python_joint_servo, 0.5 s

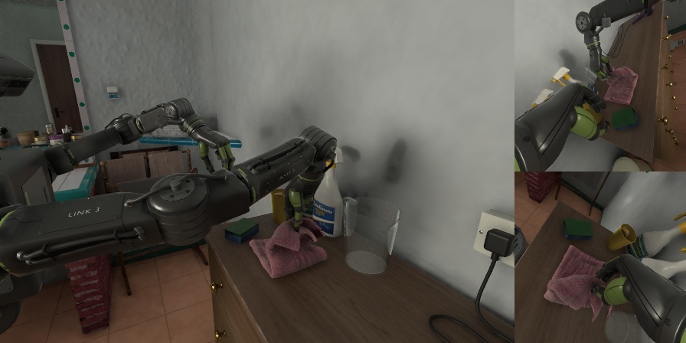R joints 94 18 -68 30 95 -91 -61, 639 -200 105, -5 -18 -98, 27 94 -19, 0, tips 18 43 122, 25 60 125, 7 58 124, -11 43 56, -22 42 51. L joints 105 36 -82 97 93 -58 14, 520 29 200, 12 -14 -98, -61 77 -18, 24, tips 15 -27 124, 24 -66 125, 6 -66 125, -10 -40 66, -22 -39 60. Torso joints 329. Camera 282 -696 427, 43 86 -29, 89 -45 -2
right.servo_j([1.633, 0.311, -1.189, 0.517, 1.650, -1.596, -1.059])
right.gripper.move(0.000)
right.move_thumb(0.018, 0.043, 0.122)
right.move_index(0.025, 0.060, 0.125)
right.move_middle(0.007, 0.058, 0.124)
right.move_ring(-0.011, 0.043, 0.056)
right.move_little(-0.022, 0.042, 0.051)
left.servo_j([1.825, 0.627, -1.436, 1.691, 1.628, -1.017, 0.238])
left.gripper.move(0.024)
left.move_thumb(0.015, -0.027, 0.124)
left.move_index(0.024, -0.066, 0.125)
left.move_middle(0.006, -0.066, 0.125)
left.move_ring(-0.010, -0.040, 0.066)
left.move_little(-0.022, -0.039, 0.060)
torso.move(0.329)

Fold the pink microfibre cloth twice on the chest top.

right.servo_j([1.605, 0.183, -1.229, 0.418, 1.589, -1.574, -1.103])
right.move_thumb(0.019, 0.066, 0.111)
right.move_index(0.021, 0.045, 0.119)
right.move_middle(0.006, 0.046, 0.118)
left.servo_j([1.825, 0.627, -1.436, 1.692, 1.628, -1.016, 0.239])
left.move_ring(-0.010, -0.040, 0.065)
left.move_little(-0.021, -0.039, 0.060)
